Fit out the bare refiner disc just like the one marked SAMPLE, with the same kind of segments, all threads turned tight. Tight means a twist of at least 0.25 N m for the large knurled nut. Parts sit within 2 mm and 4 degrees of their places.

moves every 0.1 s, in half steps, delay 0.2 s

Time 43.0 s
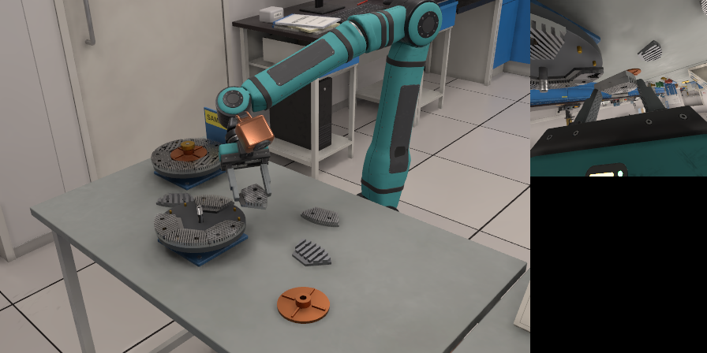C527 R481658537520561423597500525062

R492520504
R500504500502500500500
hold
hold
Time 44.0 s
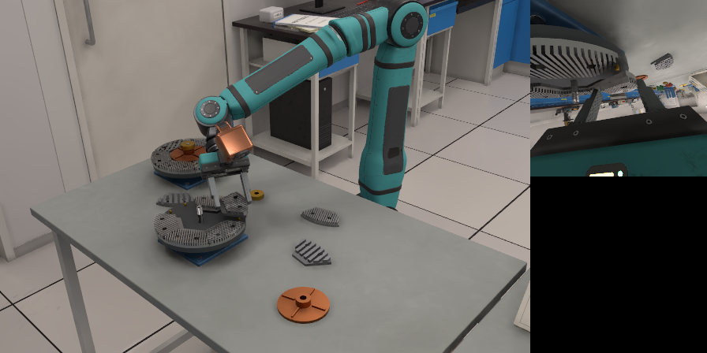C527 R475664538521562424596500527062

R502496500
hold
hold
R500506500
R498516500
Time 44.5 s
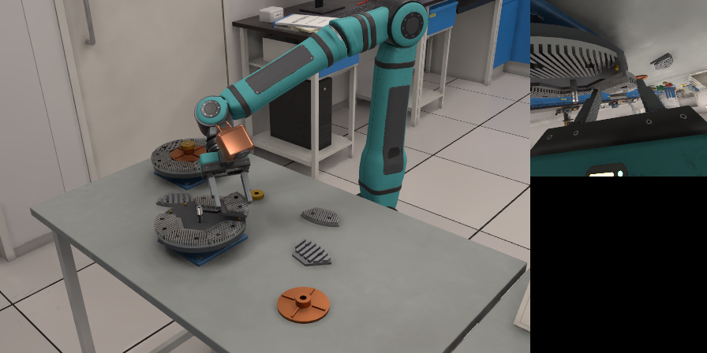C527 R475664538521562424596500527062

R496520498
R494514500
R498512500
R500514502
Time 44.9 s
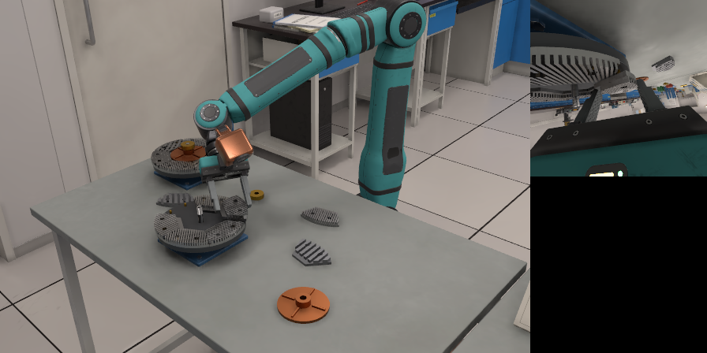C527 R474668538521562424596500527062

hold
R502504502
hold
hold
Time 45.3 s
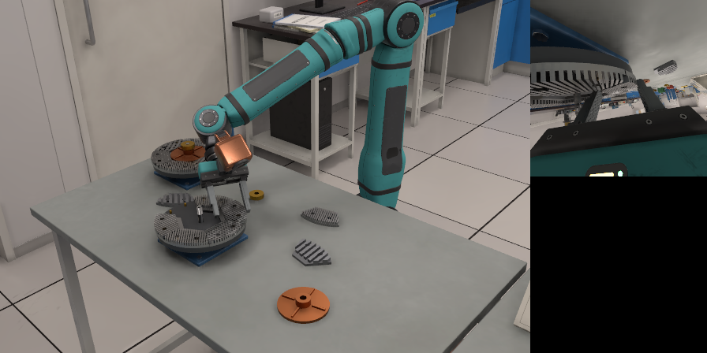C527 R474670538521562424596500527062

R502500500500500500510
hold
hold
hold
R504484500500498500500
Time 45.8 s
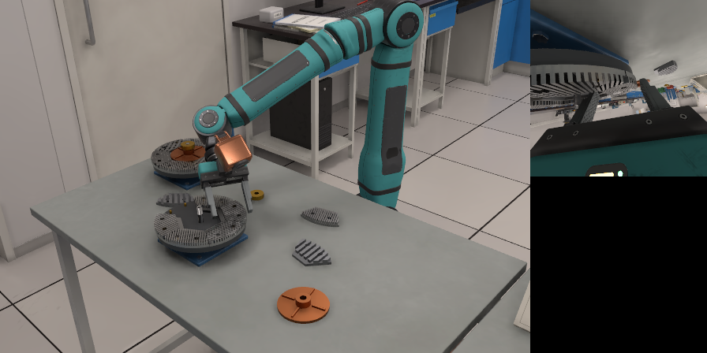C527 R474670538521562424596500527072

R506454502
R524432509500488500506
R551428518500476500500
R579448527500464500500
R595476534500458500500
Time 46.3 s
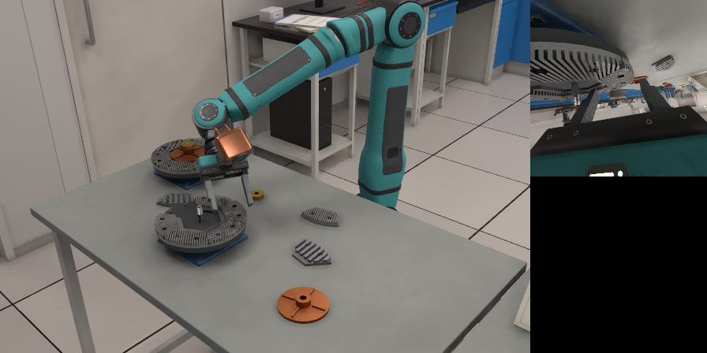C527 R476662538524562425595500531078

R601500536500456500500
R603516538500456498500
R603522538500456498500
R602522540500456498500
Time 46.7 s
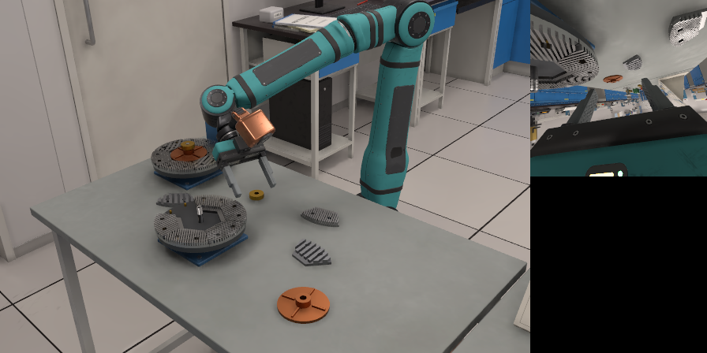C527 R495659545544562435583501556078

R602524540500456500500
R602526540500456498500
R595530538500462498500
R579534531500472498500
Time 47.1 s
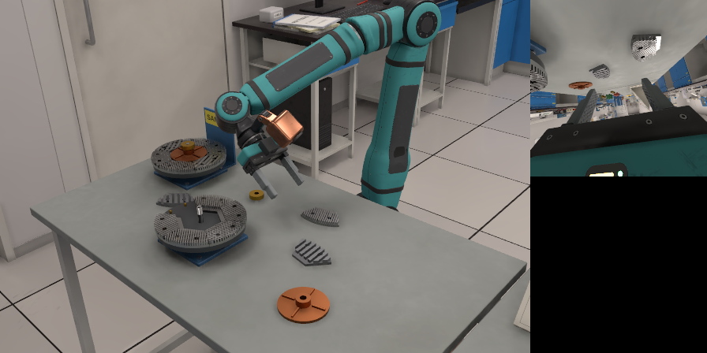C527 R511663551558562447567501574078

R553530522500484500500
R530518511
hold
hold
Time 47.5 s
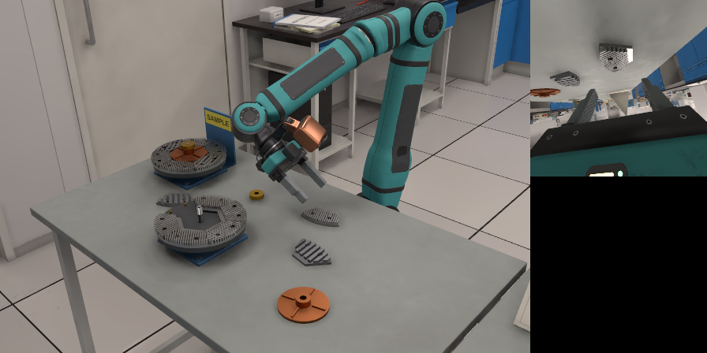C527 R524668556566562457554501584078

hold
hold
hold
R512522494
R520546489500498500500
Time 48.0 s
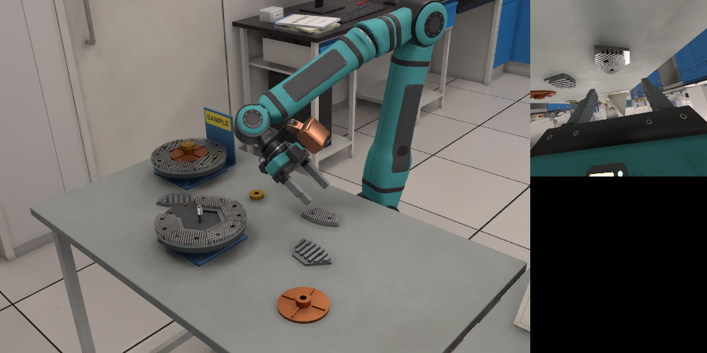C527 R525669556566562457554500584078

R525562487
R516558489
R510544494
R504528500
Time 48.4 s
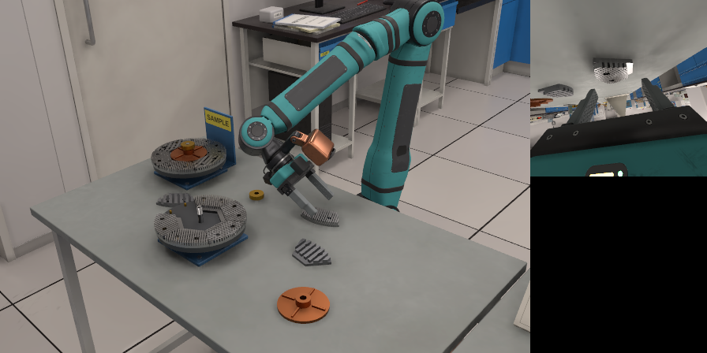C527 R528678553567561458553500585078

R502512502
hold
hold
R500498502500500500473
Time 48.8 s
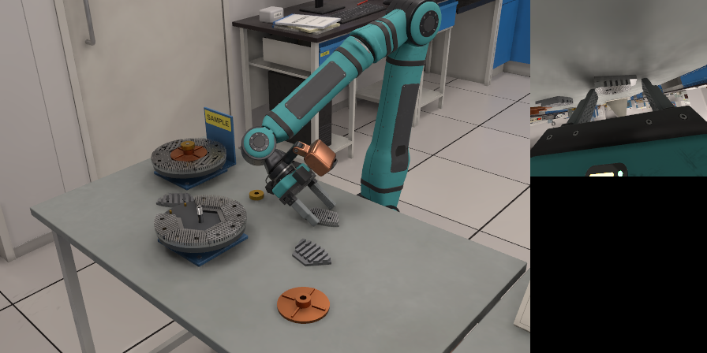C527 R528682553567561458553500585078

hold
hold
hold
hold
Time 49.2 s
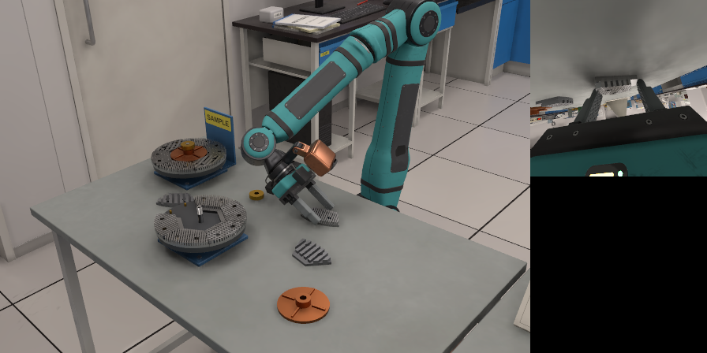C527 R528682553567561458553500585062

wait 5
R496468500500504500500
R490436500500508500500
R470414497500520500500
R452416494500532500500
R436434489500542500500
R430452489500546500500
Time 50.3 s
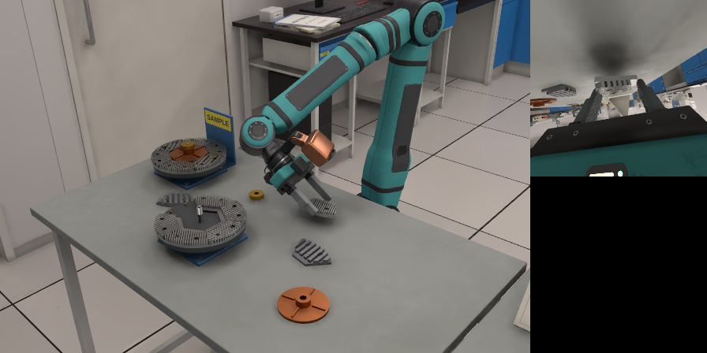C527 R525672553563562453560500580062

R428468489498546500500
R424474491498546502500
R424478491498546502500
R424480491500546502500
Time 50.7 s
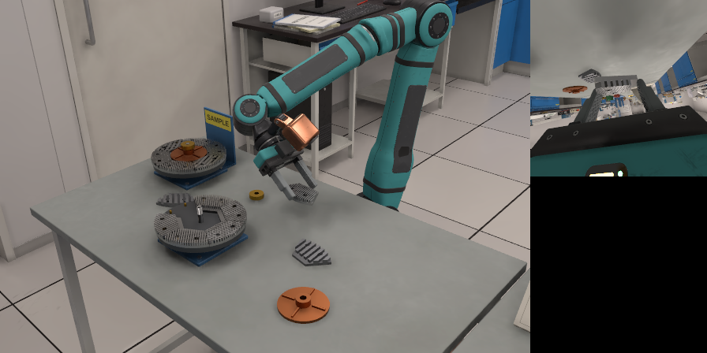C527 R512664551548562438580499561062

R422482491500546500500
R422482493500546500500
R420482493498546500500
R422482495498546502500
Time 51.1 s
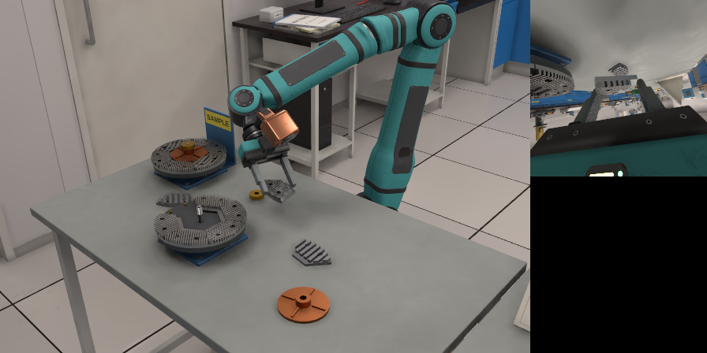C527 R496660549526562426595499532062

R422482495498546502500
R422482495500546502500
R422480495500548502500
R422480497500548502500
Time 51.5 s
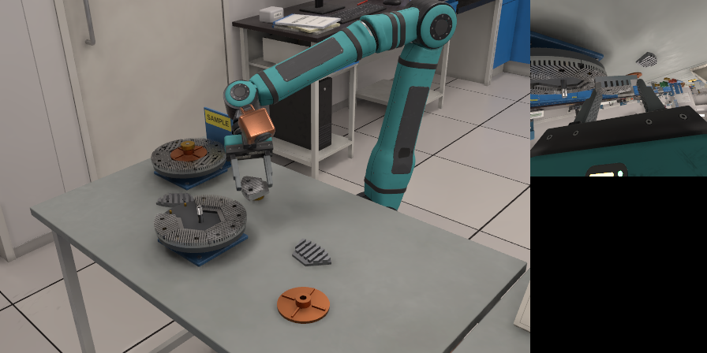C527 R483658548507562421600500508062

R422480499498546502500
R422482499498546502500
R422482497500546502500
R424482497500546502500
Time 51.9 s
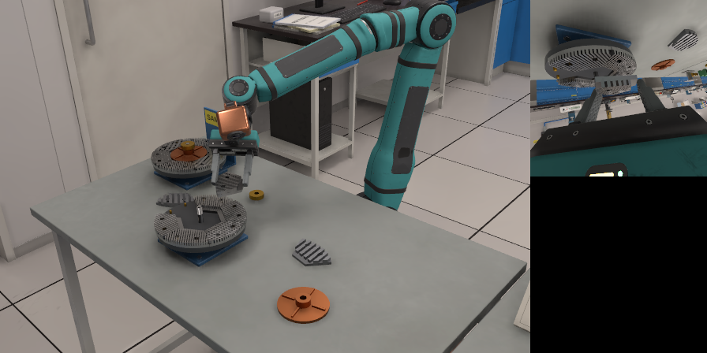C527 R469655547484562423598500479062

R422486499500546502500
R422494501500546502500
R420514501500546500500
R424532501500544502500
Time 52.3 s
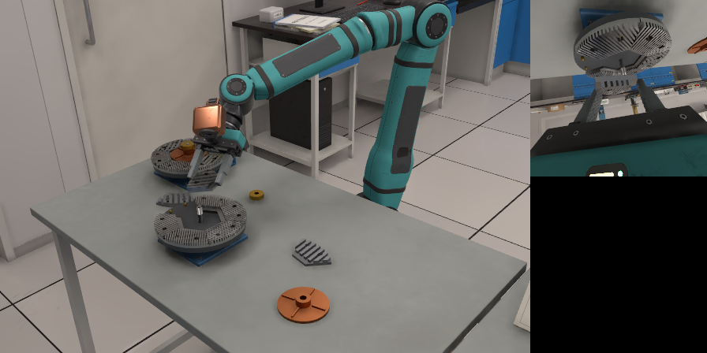C527 R454652547462562431588500452062

R442554502500534502500
R468564501500520502500
R490548502
R498522502500504500500
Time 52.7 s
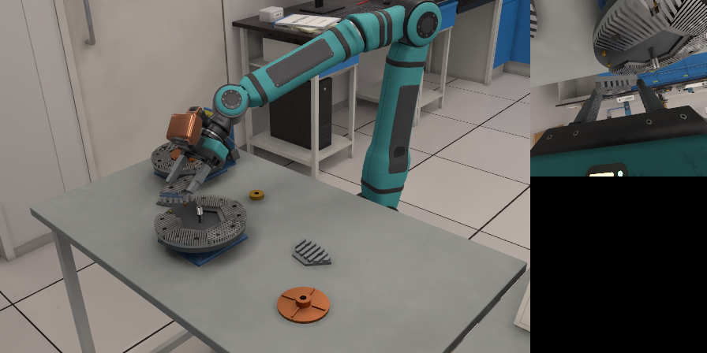C527 R441661547446562443573500431062

R502502502
hold
hold
R504506498
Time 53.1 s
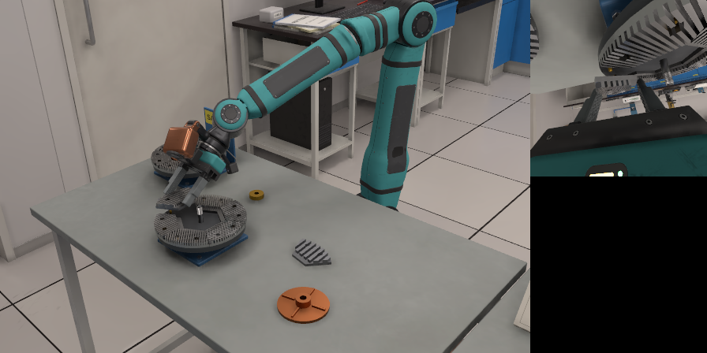C527 R441664547445562444571500430062

R508514496500500502500
R508518494
R508512494
R506512498
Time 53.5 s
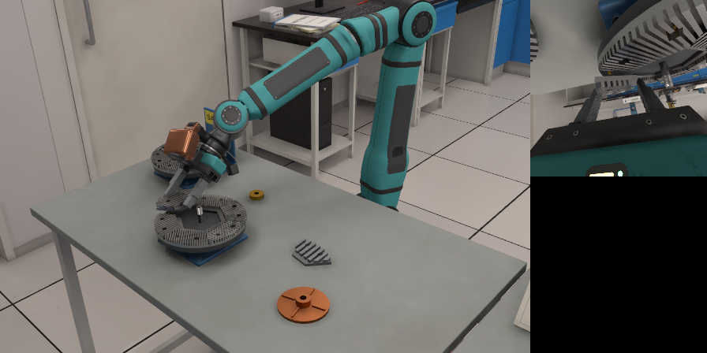C527 R441667546445562444571501430062

R504514500
hold
hold
R502498502
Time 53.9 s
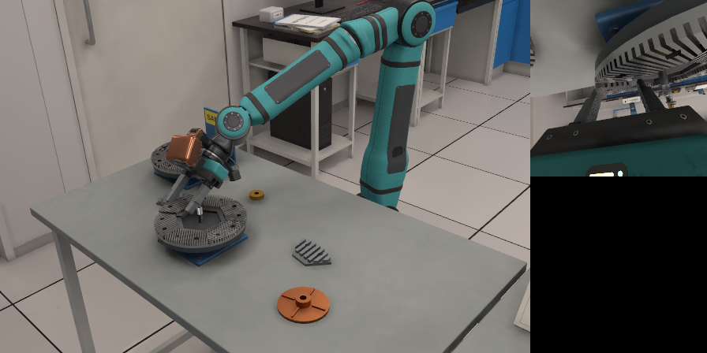C527 R442670546444562444571501430062

hold
hold
R502500500500500500510
hold
hold
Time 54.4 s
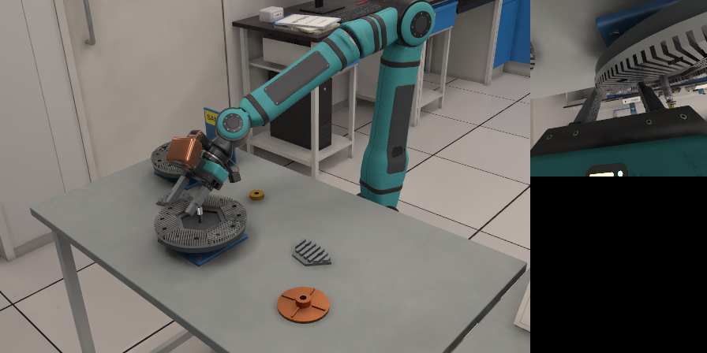C527 R442670546445562444571500430072

R502498502
R502492502
R502466500
R506434496500498500476
R521406483500492500500
R539400466500486500500
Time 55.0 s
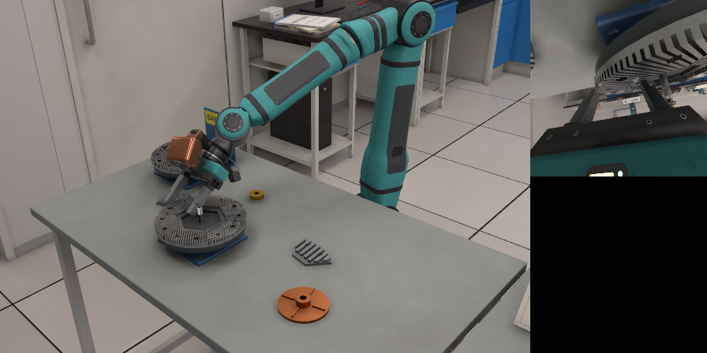C527 R442667546445562444571500430072

R562426440500480500500
R581460421500476500500
R594492410500472498500
R598510408500472498500
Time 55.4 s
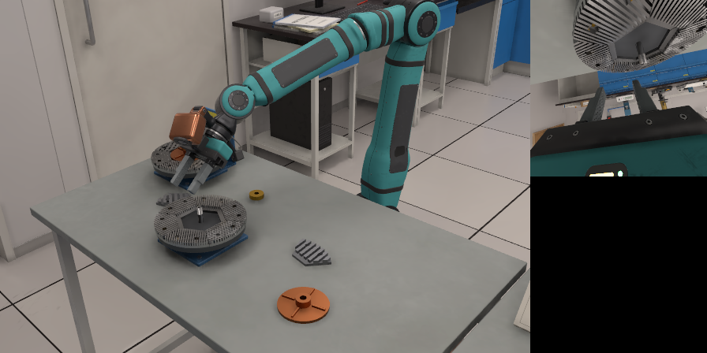C527 R449652538450562439577500437048

R598520408502472498500
R598522408502472500500
R598522408500470500500
R600522408500470498500
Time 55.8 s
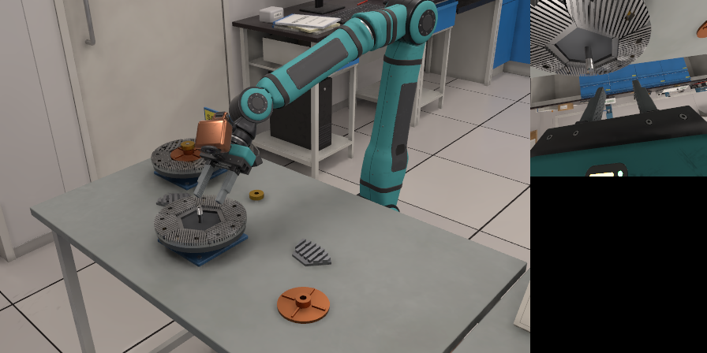C527 R469654519463563432588501452048

R600522408500470498500
R600522408500472498500
R598522408500472498500
R598522408500472498500
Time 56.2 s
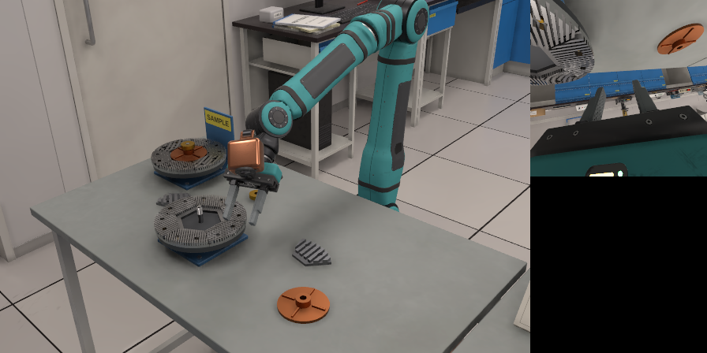C527 R484658504474564427594501467048

R598522410500474500500
R596526414500476500500
R581530425500482498500
R560534442
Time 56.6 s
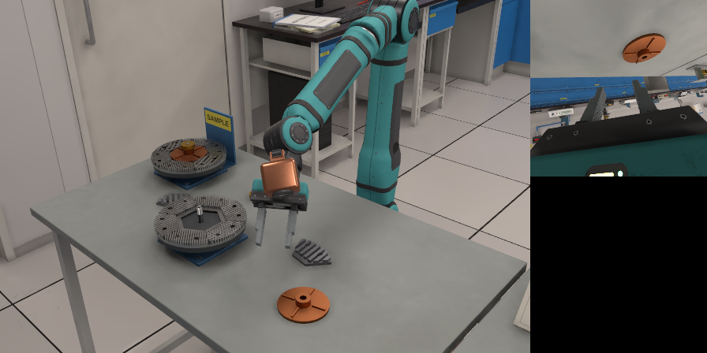C527 R501662487486564425598501482048

R535524467
hold
R504500500
hold
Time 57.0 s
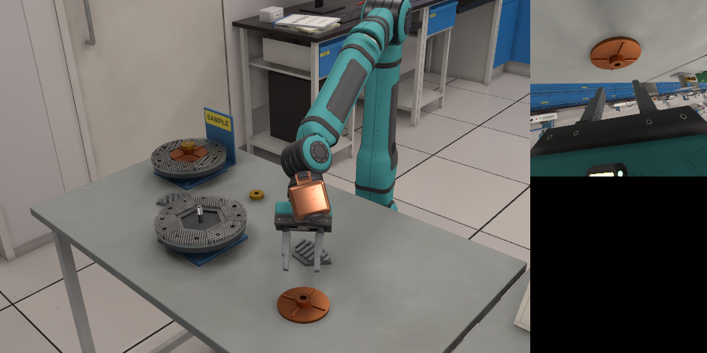C527 R511667477491565424599500488048

hold
R496522488
R495544476500504500500
R495562472
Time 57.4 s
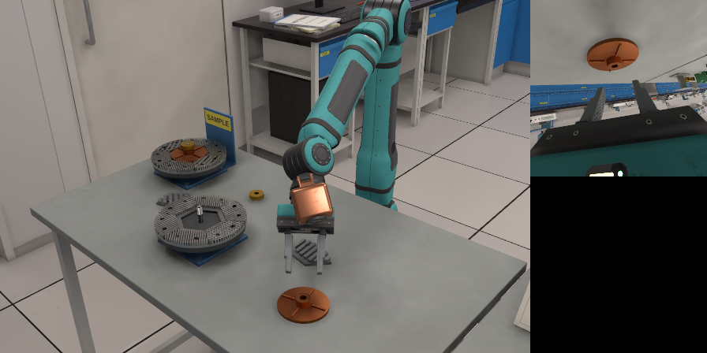C527 R511668477491564424599500488048

R497558480
R500542492
R500528498
hold
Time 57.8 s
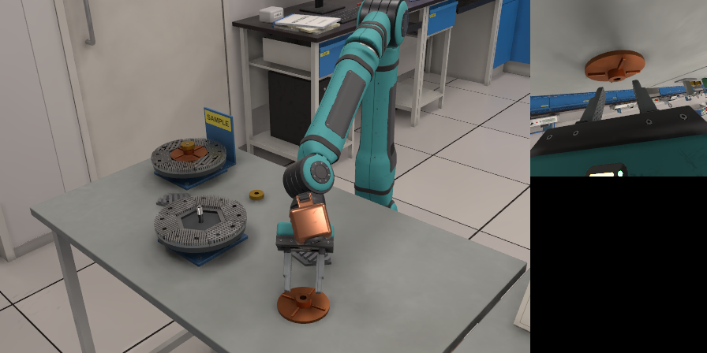C527 R510678473490565424599500487048

hold
hold
R500498502500502500469
hold
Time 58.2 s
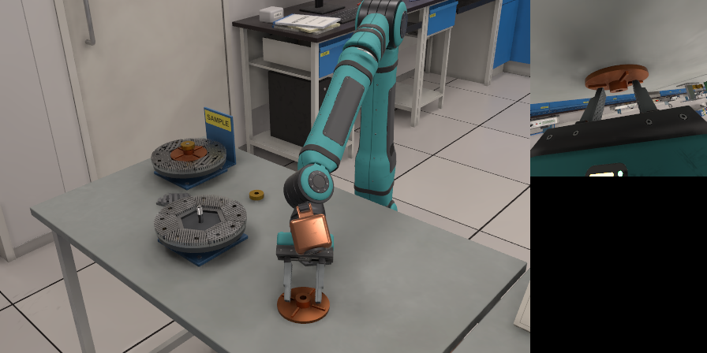C527 R510681472490565424599500487048

hold
hold
hold
hold
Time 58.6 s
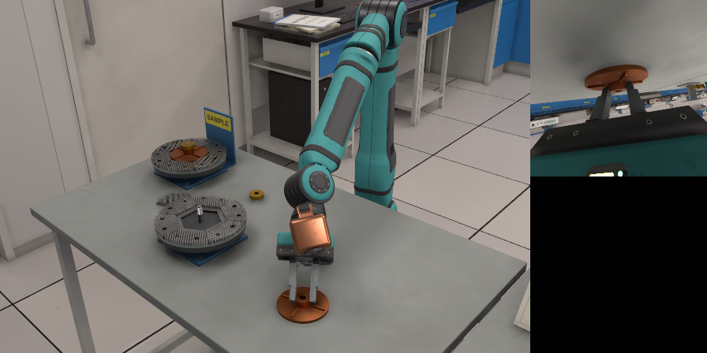C527 R510681472489565424599500486028

R496470506
R487442516
R466422541498504502500
R445424566498506502500
R427436581498510500500
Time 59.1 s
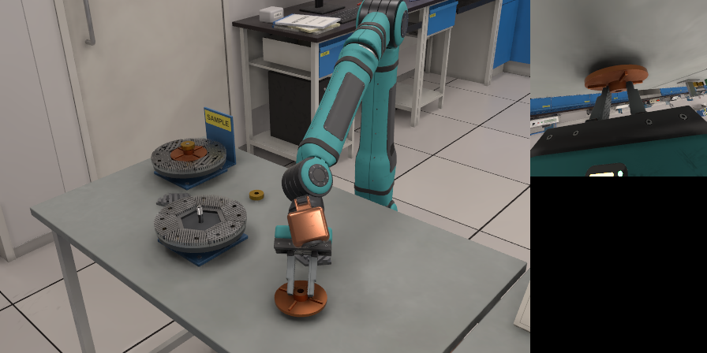C527 R508674475489565425599500486028

R420448587500510500500
R418458589500512500500
R416458591500512502500
R416458591500512500500
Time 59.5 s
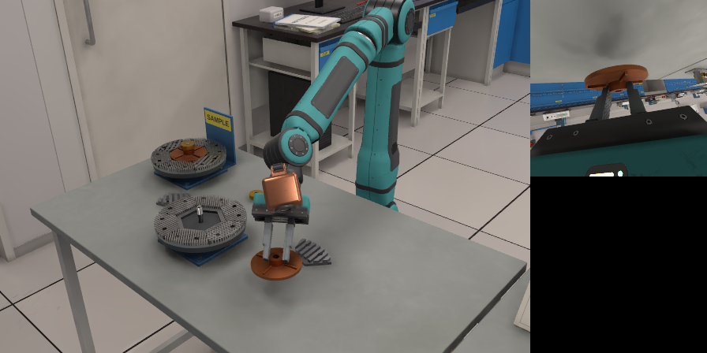C527 R494664490485565425598500480028

R416460591500512500500
R418460591500512500500
R418460591500512502500
R418458589500512502500
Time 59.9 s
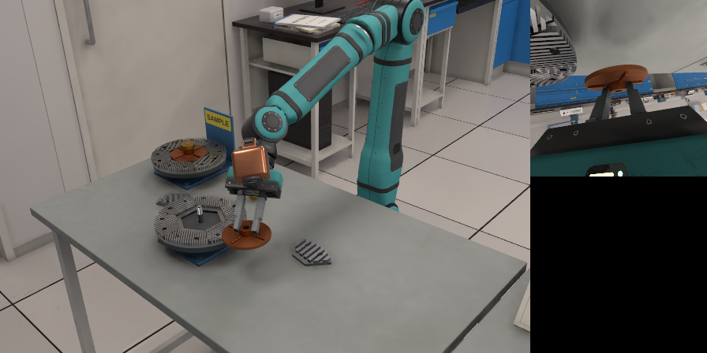C527 R479657507480565427596500473028

R418460591500512502500
R416470591500512500500
R420484589500510500500
R435510569500508500500
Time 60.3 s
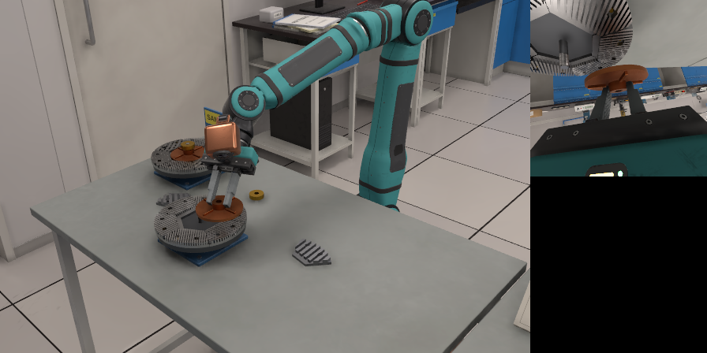C527 R465651523474565428594500466028

R458530546
R481530521
hold
hold
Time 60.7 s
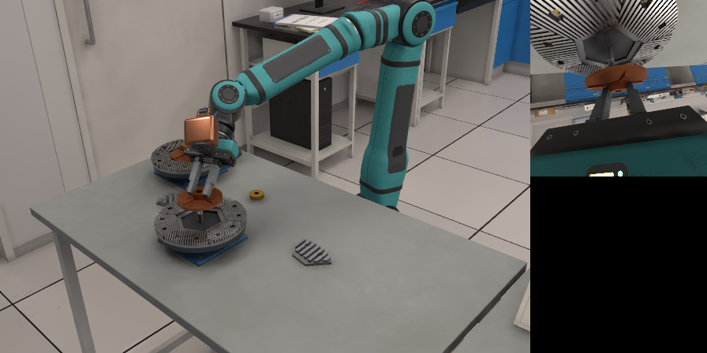C527 R455655533472565429593500463028

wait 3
R502502500
R502510500
R502518500
R502520502
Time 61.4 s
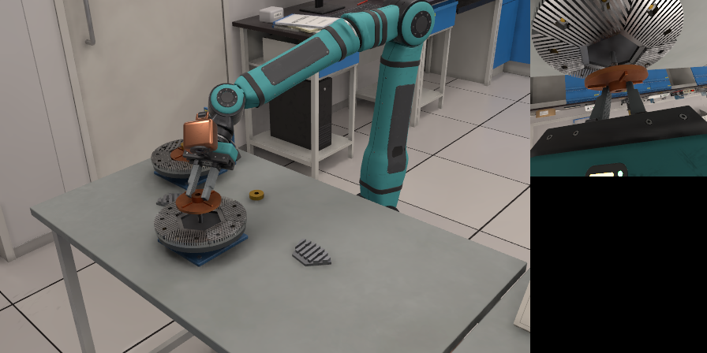C527 R455656533472565429593500463028

R502528502
R504536502
R502534502
R502522502
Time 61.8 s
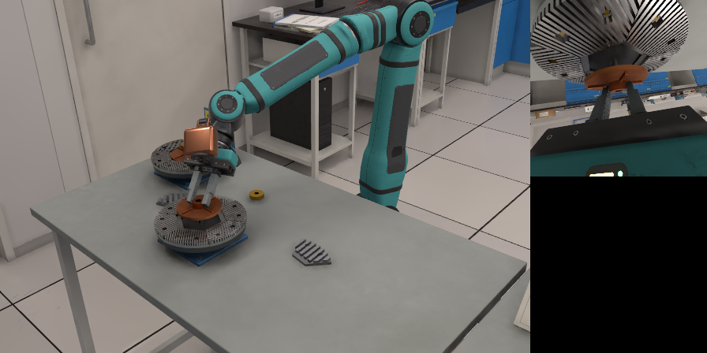C527 R455661533472565429593500463028

R502512502
R504508502
hold
hold
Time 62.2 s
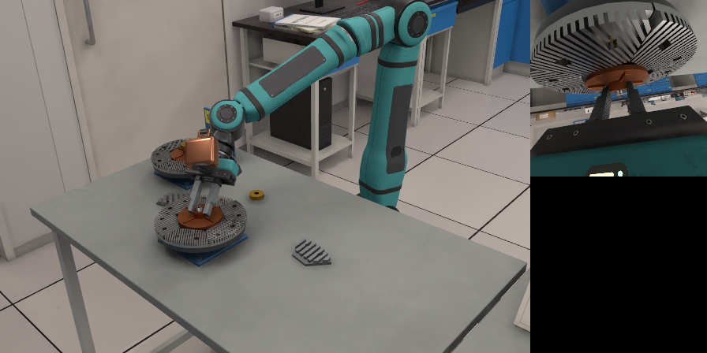C527 R455666533472565429593500463028

hold
R500498500500500500514
hold
hold
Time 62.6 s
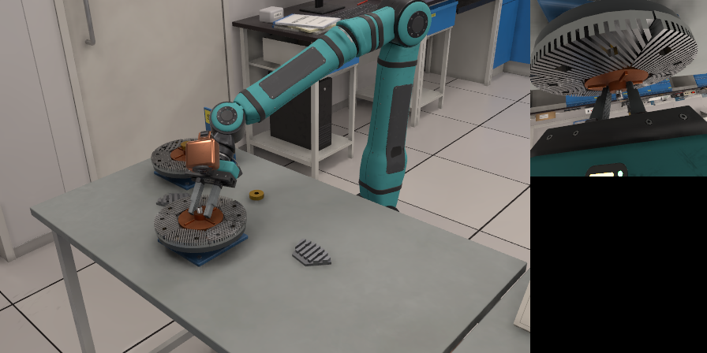C527 R455667533472565429593500463029

hold
R504494502
R504468504
R508442508504500498514
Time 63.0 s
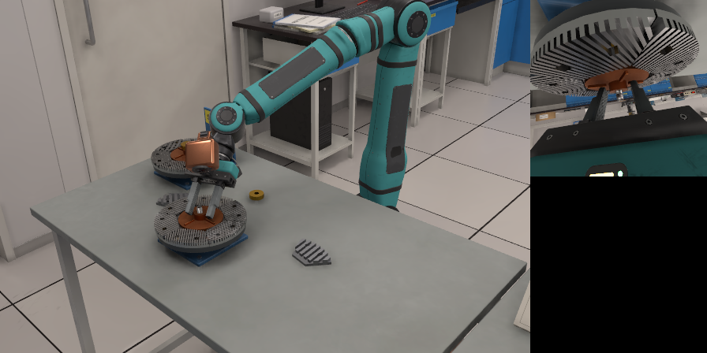C527 R455666533472565429593500463042

R521434529516500495500
R534448553528498489500
R545474574537498487500
R551498582541498486500
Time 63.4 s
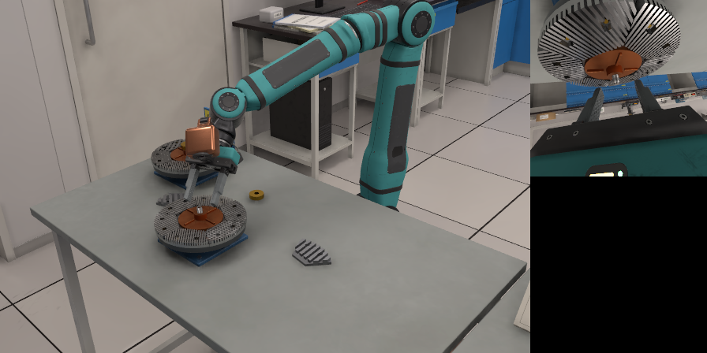C527 R458657537474571435593500463056

R553520584543500486500
R553528582543500484500
R551532582541498484500
R551532582541498484500
